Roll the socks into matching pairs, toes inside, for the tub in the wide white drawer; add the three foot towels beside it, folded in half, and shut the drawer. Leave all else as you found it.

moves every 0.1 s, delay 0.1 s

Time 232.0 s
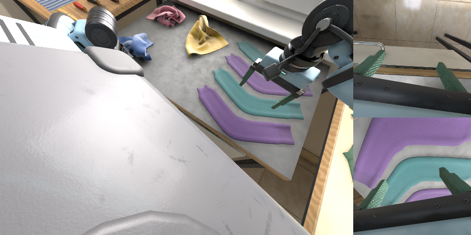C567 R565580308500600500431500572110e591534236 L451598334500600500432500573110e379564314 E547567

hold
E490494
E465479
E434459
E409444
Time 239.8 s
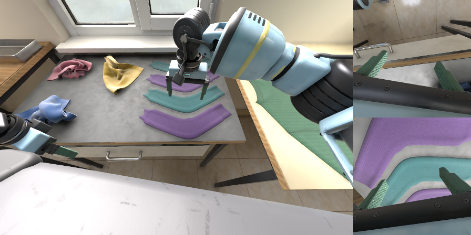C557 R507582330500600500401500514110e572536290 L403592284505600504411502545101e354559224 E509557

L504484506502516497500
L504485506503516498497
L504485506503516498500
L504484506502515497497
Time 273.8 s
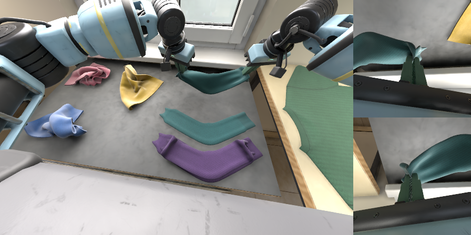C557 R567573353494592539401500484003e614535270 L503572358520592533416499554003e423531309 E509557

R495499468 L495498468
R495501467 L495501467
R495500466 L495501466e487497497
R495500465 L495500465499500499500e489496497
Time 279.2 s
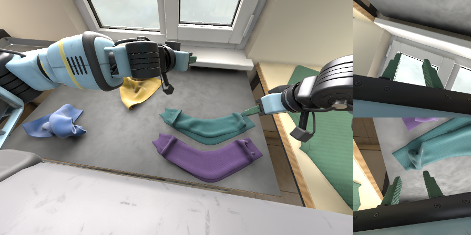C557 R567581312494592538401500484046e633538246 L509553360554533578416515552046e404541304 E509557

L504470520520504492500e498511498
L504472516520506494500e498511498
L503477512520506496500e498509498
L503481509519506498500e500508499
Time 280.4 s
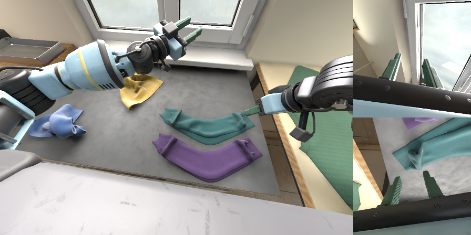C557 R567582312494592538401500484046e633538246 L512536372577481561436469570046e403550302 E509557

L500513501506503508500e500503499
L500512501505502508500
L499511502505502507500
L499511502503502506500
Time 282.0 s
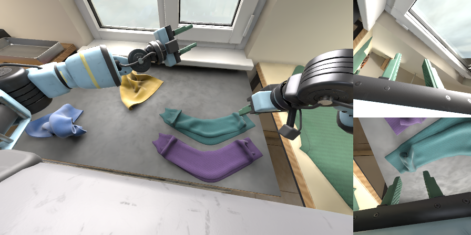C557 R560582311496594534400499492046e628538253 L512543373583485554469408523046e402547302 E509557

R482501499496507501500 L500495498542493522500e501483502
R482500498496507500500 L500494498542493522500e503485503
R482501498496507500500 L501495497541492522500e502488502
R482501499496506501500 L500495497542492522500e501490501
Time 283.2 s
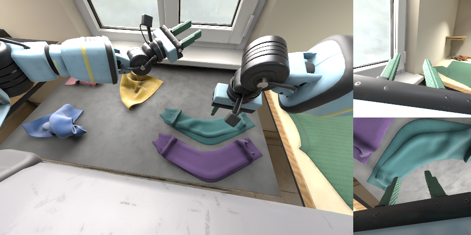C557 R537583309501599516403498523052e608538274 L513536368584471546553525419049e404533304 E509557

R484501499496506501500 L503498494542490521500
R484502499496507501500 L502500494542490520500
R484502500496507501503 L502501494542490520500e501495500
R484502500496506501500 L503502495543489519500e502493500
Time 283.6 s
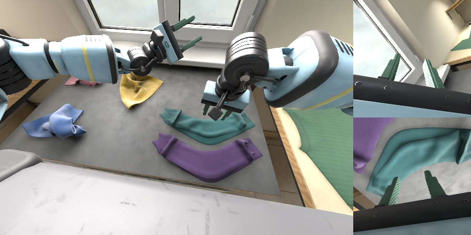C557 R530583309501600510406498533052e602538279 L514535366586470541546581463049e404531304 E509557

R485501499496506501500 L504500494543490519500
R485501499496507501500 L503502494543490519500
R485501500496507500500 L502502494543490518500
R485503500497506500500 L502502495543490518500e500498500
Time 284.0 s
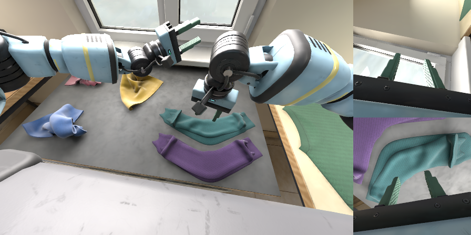C557 R523584309500600503409499543053e595539282 L516536363588471537519594529049e405530304 E509557

R485504500498505501500 L503502495543490517500e501496500
R486506500499503501500 L504502494544490517500e501497500
R486510501499502500500 L503502495544490517500e500499500
R486515501500502500500 L502503495544491517500e500499500
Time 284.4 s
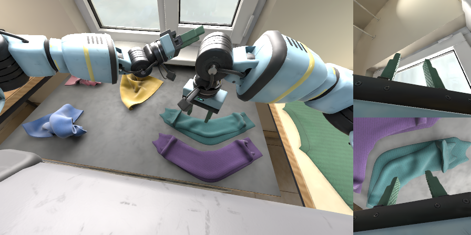C557 R516586309500600500413500549055e589540285 L517537361590472533488557581049e405529305 E509557

R487517501500502500500 L502503495542491515500
R492512501 L502502497530494510500
R495507500500501500500 L502502498517497506500
R497504500 L502501497511498504500e498511500
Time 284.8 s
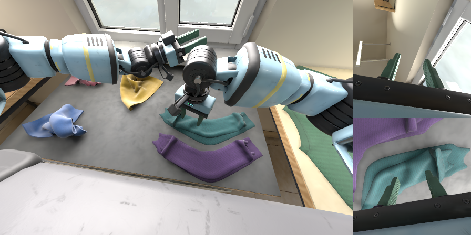C557 R511592309501600499414501551055e585544286 L518538359592474529469500595049e405529304 E509557

R498504500 L502501497510498504500e493533498
R498504500 L500501500510498503500e492539496
R497504500 L499501501510497503500e495529496
R498504500500501500500 L500500500510497503500e498521497
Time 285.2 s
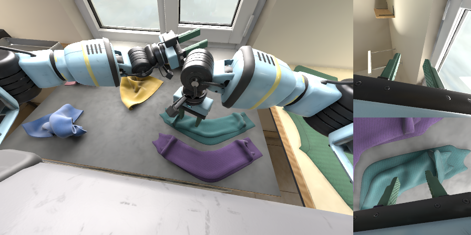C557 R510594309500600499415501552055e583545287 L519539358592475528466480592049e403543303 E509557

R498503500 L500500499511498504500e499517497
R497504501 L500501499512498504500e500516497
R496507501 L501501499515497505500
R496507500500501500500 L501502499513497504500
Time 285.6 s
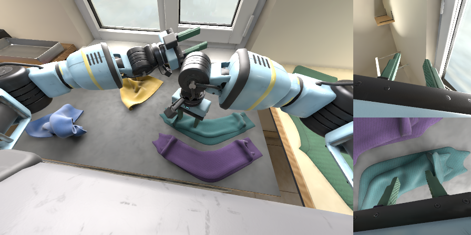C557 R509596310500600499415501553055e582546287 L518539358593476528465462585049e402549302 E509557

hold
hold
hold
L500500500500500500500
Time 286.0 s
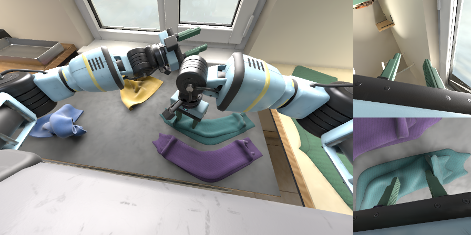C557 R508597310500600499416501553055e581546287 L519540358593476528464453581049e403551302 E509557

R500501500 L500500500
R500502500
R500504500
R500504500
R500504500
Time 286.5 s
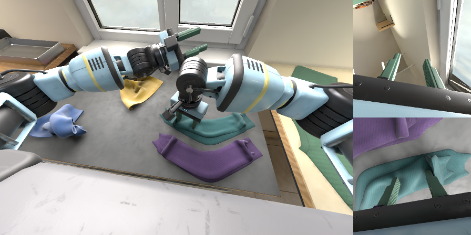C557 R508599310500600499416501554055e581547287 L519540358593476528464453581049e403551302 E509557

R500504500500500500497
R500504500
R501504500500500500503
R500504500
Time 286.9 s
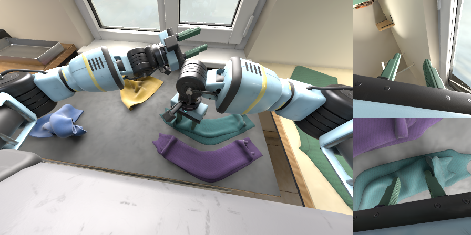C557 R508600310500600499416501554054e582548287 L519540358593476528464453581049e403551302 E509557

R500504500
R500504500
hold
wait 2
R500503500500500500495
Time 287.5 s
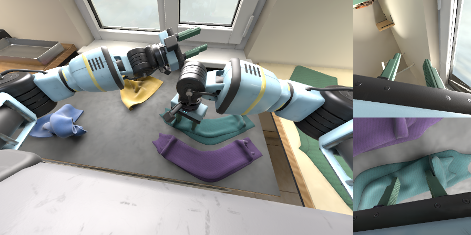C557 R508601310500600499416501554054e581548287 L519540358593476528464453581049e403551302 E509557

R501503499
R502504499500500500495
R503504498
R504504498500500500494
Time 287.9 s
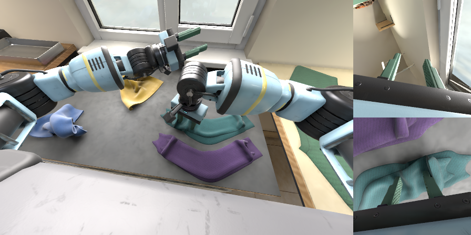C557 R508601310500600500415500553045e582548287 L519540358593476528464453581049e403551302 E509557

R504504498
R504504498499500499495
R504504498
R504504498500500500494
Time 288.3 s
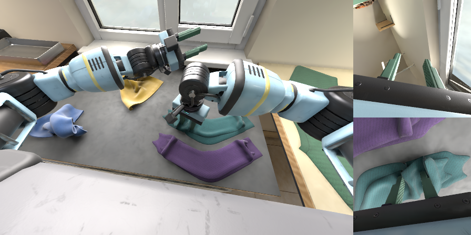C557 R509601309500600500415500553034e583548286 L519540358593476528464453581049e403551302 E509557

R504504497500500500500
R503504497499500500495
R504505498
R504505498500500499494
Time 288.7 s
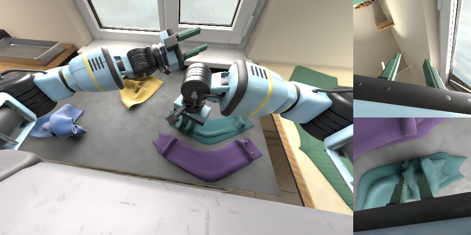C557 R510601308500600500415500553023e585549286 L519540358593476528464453581049e403551302 E509557

R504504497
R504504497499500500491
R504504498499500500491
R503505498
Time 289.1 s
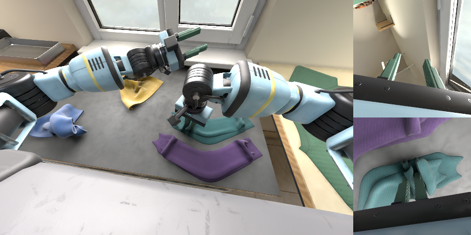C557 R512601307500600500415500553008e586549285 L519540358593476528464453581049e403551302 E509557

R503504498
hold
R502505499
hold
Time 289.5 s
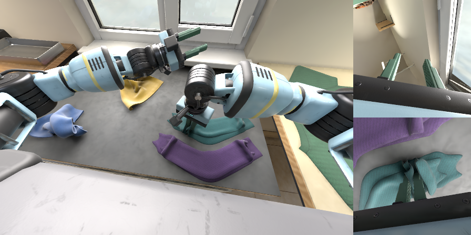C557 R512601307500600500415500553008e587549285 L519540358593476528464453581049e403551302 E509557

hold
R501498500
R503494499
R504487500500500500495
R504481501
R505476502500501500500
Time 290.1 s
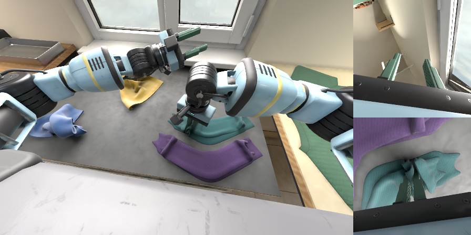C557 R513597307500600500415500553005e588546285 L519540358593476528464453581049e403551302 E509557

R506475502500502500500
R508474504500505500500
R509475505500508499500
R509477506500509499500
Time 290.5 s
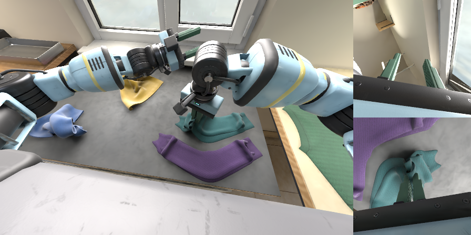C557 R517586308500600500418500558005e590540285 L519540358593476528464453581049e403551302 E509557

R509480505500509500500
R508485504500507500500
R506490503500505500500
R503495502
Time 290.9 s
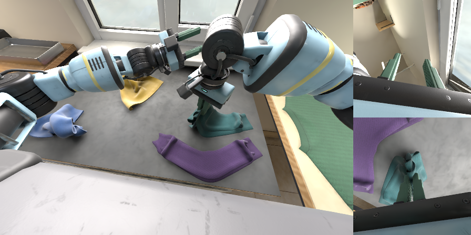C557 R520578310500600500426500567005e592536284 L519540358593476528464453581049e402551302 E509557

hold
hold
hold
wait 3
R500493501500501500500e500488500 L500502500500500501503
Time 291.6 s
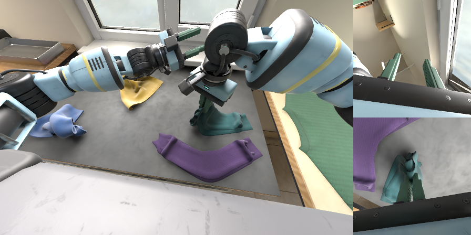C557 R521577311501600500427501568005e592536284 L519540358593476528464453581049e403551302 E509557

R500486503500503500500e500478500 L501504501500500502504e500501500
R501478506500504500500e498478500 L500507501499499504500
R502473508500504500500e497481500 L500510502499499505500
R502469510500505500500e498474498 L499510503499499505500
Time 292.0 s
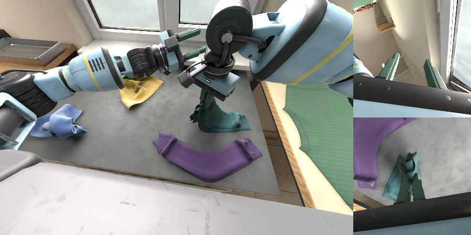C557 R521570312501600500430501571005e591527284 L519542358594480529465453581053e402551302 E509557

R502468512500506500500e495470498 L499512503499499506503
R501468514500506500500 L499510503499499506500
R501470514500506500500e493479498 L498511503499499505500
R502471515501506500500e492479498 L498511503499499505500
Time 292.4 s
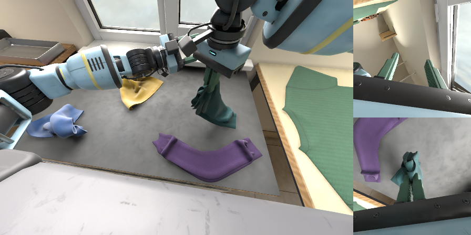C557 R522558317501600499435501576005e589519284 L519546359595487530468451581056e402548302 E509557

R501472517501506500500e489478498 L498511503499498506500
R500475517500506500500e488480498 L497510504499498506500
R500476518500506500500 L496510504499498505504
R500477520501508500500 L497507503499499504500
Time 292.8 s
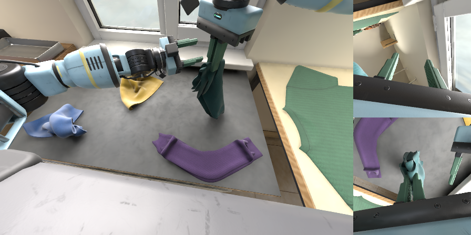C557 R522544325500600500443501582005e583508283 L517551361594496533470450581056e401545302 E509557

R498479521501509500500 L499506501499499503500
R494481523501510500500 L500501501
R491483525500510500500 L500502500
R490485526500509500500
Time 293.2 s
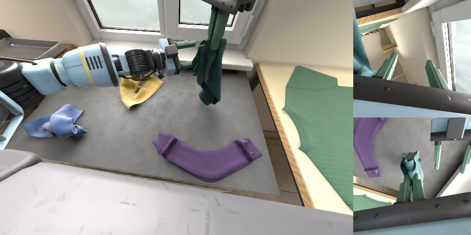C557 R521536334500600500453500588005e575504284 L517553361594500534471450581060e401544302 E509557

R490487525501508500500
R492491519501507500500
R494494513501505499500
R497497507
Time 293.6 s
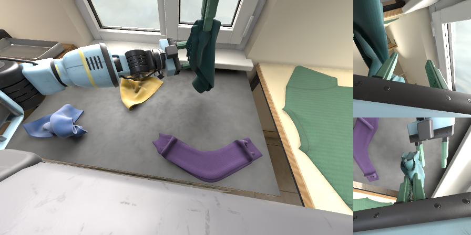C557 R517531343500600499464500593005e559502285 L517554362594500534471450581060e401544302 E509557

R499499503
hold
hold
hold
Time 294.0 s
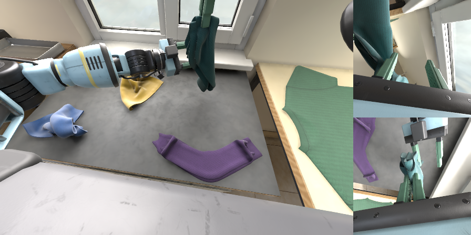C557 R516530345501600500466500594005e555501284 L517554361594500534471450581060e401544302 E509557

hold
hold
hold
hold
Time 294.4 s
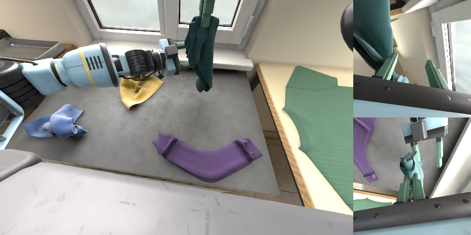C557 R516530345501600500466500594005e555501284 L517554361594500534471450581060e401544302 E509557

hold
hold
hold
hold
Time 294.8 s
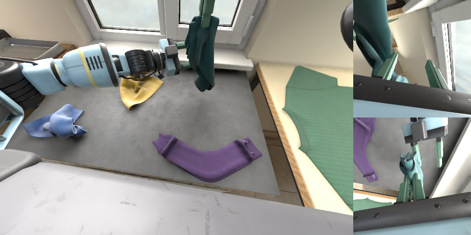C557 R516530345501600500466500594005e555501284 L517554361594500534471450581060e401544302 E509557

hold
hold
hold
hold
